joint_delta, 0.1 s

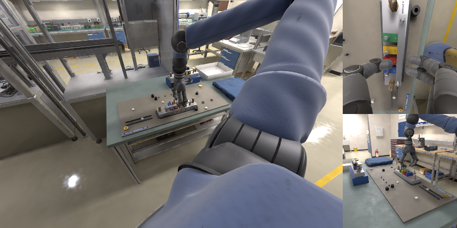R joints -5 116 -2 129 -68 14 -21, 488 -557 100, 0 0 -100, -90 44 0, 31, tips 0 -29 159, 15 26 160, -15 24 159. Torso joints 596. Base. Head -48 44. Camera 108 -70 586, 48 -53 -70, -74 -67 0

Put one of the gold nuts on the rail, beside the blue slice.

R464531560508509531495505t500498500i500502500m500504501 B500500500 E500500
